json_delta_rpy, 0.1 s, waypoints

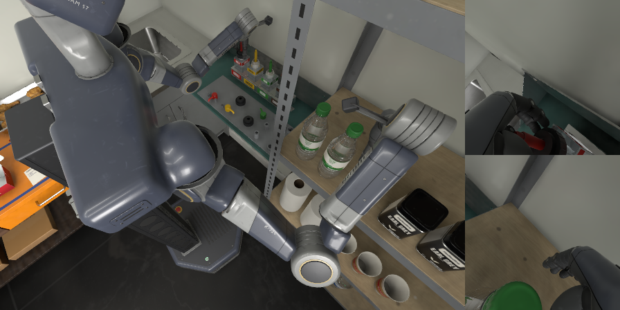R 493 -356 1230, 0 0 -100, 94 34 0, 96, tips 15 -12 123, 21 106 124, 4 106 125, -13 107 122, -28 104 102. L 584 338 1040, 1 0 -100, -24 -97 0, 47, tips 15 -16 125, 23 -78 126, 6 -78 126, -10 -40 66, -22 -40 59. Base. Camera 59 -432 1744, 23 43 -87, 82 -57 -7

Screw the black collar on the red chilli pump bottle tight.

{"right": {"position": {"x": -0.4, "y": 0.3, "z": -0.1}, "rotation": {"roll": 0.0, "pitch": 0.0, "yaw": -0.4}}, "left": {"position": {"x": -0.9, "y": 0.2, "z": -1.4}, "rotation": {"roll": -0.1, "pitch": 0.2, "yaw": -0.2}, "grip": 0.43, "thumb": {"thumb_x": 0.0, "thumb_y": -5.0, "thumb_z": 0.0}, "index": {"index_x": 0.0, "index_y": 5.0, "index_z": 0.0}, "middle": {"middle_x": 0.0, "middle_y": 5.0, "middle_z": 0.0}, "ring": {"ring_x": 0.0, "ring_y": 0.0, "ring_z": -0.6}, "little": {"little_x": 0.0, "little_y": 0.0, "little_z": 0.2}}, "base": {"forward": 0.1, "left": 0.0, "turn_left": 0.0}}
